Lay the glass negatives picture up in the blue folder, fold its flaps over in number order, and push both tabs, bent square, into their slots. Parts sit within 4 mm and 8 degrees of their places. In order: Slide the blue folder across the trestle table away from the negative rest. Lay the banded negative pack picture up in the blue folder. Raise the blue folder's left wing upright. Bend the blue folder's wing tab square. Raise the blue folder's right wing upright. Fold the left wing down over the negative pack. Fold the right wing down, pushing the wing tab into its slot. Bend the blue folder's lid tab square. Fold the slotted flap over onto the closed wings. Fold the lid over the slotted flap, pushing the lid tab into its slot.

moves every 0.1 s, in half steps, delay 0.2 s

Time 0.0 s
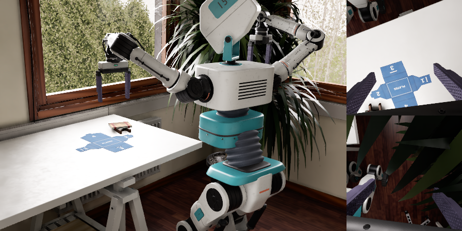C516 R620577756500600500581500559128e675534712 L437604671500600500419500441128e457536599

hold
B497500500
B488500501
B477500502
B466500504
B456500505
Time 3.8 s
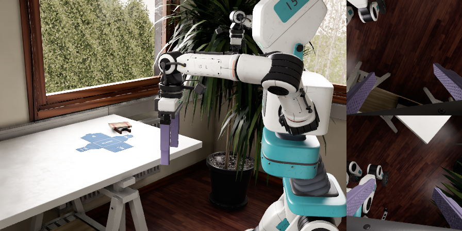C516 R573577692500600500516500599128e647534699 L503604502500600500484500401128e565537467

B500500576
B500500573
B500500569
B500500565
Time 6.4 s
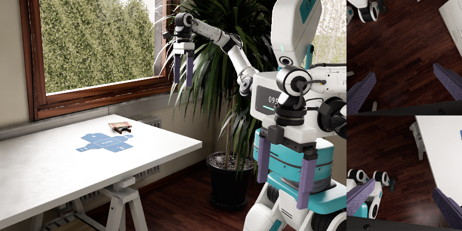C516 R512582649500599486469514594128e570545697 L566604449500600500542500409128e641536455

R445568508475520491500e463580518
R440580497476520489500e457582511
R440590485479518488500e449584501
R440598469483516486500e440586492
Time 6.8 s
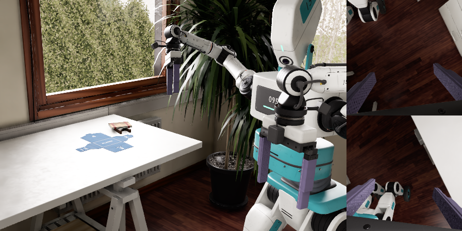C516 R502594652502595468483531593128e565558700 L566605449500600500542500409128e641536455

R439604453486512483500
R444606437491508483500e429574467
R449606423495504484500e428562456 Le500500500
R451600411501502487500e425548445
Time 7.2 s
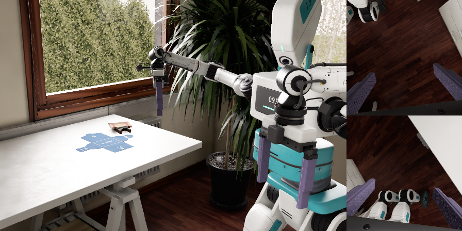C516 R488615645508589454499546589128e552577698 L566604449500600500542500409128e641536455

R454590401508498490500e425540433
R462584399513494493500e427530425
R468574402517492498500e434516422
R469560407519492503500e439506420
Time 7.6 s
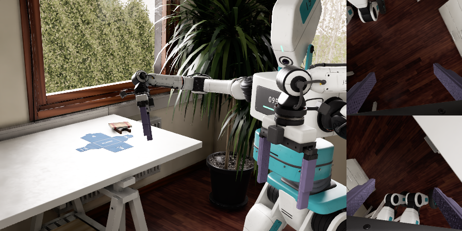C516 R477640623519587455505545589128e530590681 L566604449500600500542500409128e641536455

R469548416521492507500e444492419
R467536427524490511500e452486418
R465524435524490514500e459482418
R467516445524492515500e471476429
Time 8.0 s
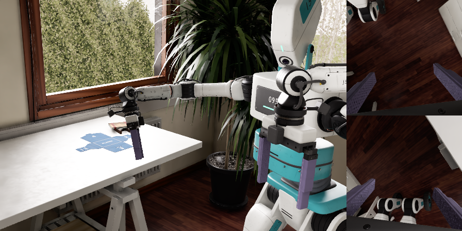C516 R469653603520594471497530595128e517589662 L566604449500600500542500409128e641536455

R467506457523494517500e478474437
R467500465520494518500e483472445
R470494472516494516500e488476452
R473492478513496514500e494482465
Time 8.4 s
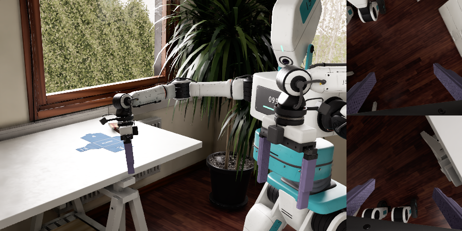C516 R462655592510599490489511599128e511584646 L566605449500600500542500409128e641537455

R478492486509496512500e493486471
R486494492507498508500e497486485
R493498496e499496493
Re500498500
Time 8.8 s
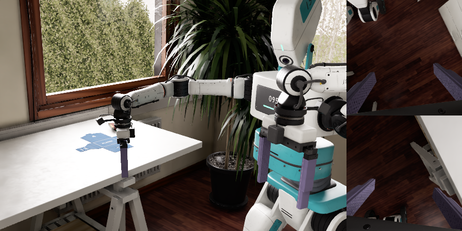C516 R456654588501600499485501599128e510580640 L566605449500600500542500409128e641536455

hold
hold
hold
B502500498
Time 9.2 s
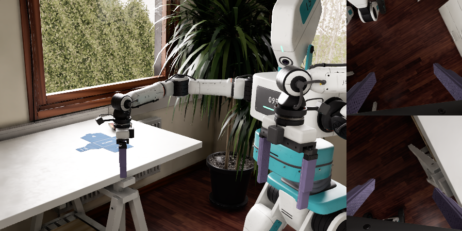C516 R456654588500600500485500599128e510580640 L566604449500600500542500409128e641537455

B507500491
B516500481
B525499471
R499502502 L496502500 B533499462
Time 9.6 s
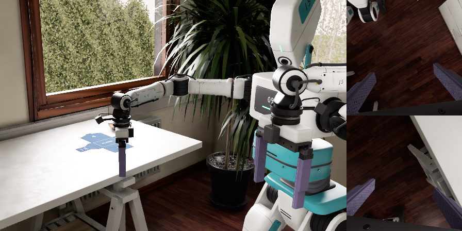C516 R454653590500600500487500599128e509580640 L562604449500600500540500408128e639537454

B541498453
L497500501 B548498444
B553497437
R499502502 L496500503 B558496432
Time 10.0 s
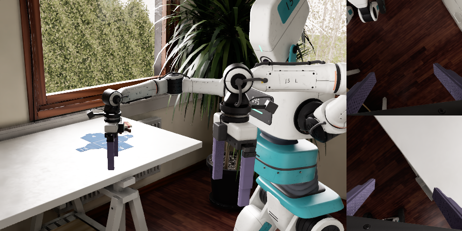C516 R442653606500600500500500600128e504580648 L531604452500600500528500404128e611536448

B562496428
B564496425
B566495423
B566495422
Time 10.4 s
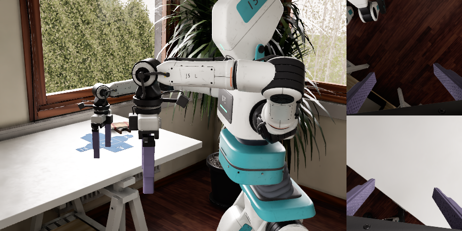C516 R426653640500600500524500597128e495580668 L473605470500600500503500400128e545536447

R501502503 B565495423
B563495426
B560496429
R500500500 B555497434
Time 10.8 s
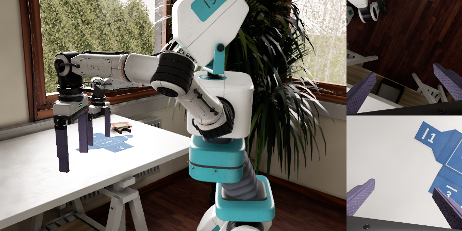C516 R418654677500600500546500589128e492580687 L424605500500600500480500402128e488536460

B550497441
B544498449
B537498457
R499498497 L502500497 B529499466
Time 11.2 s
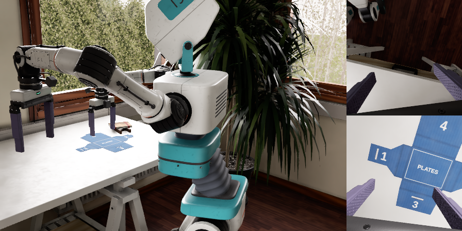C516 R418654703500600500561500579128e493580699 L394605527500600500464500407128e455536476

B521500475
B512500486
R499498497 L502500497
hold
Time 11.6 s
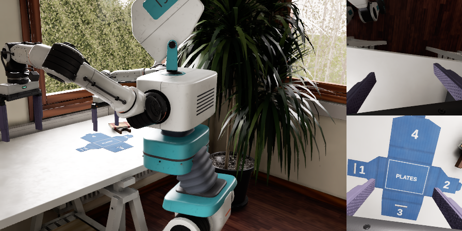C516 R419654718500600500568500573128e494580707 L379605545500600500455500411128e432536490

L501498498
hold
hold
hold
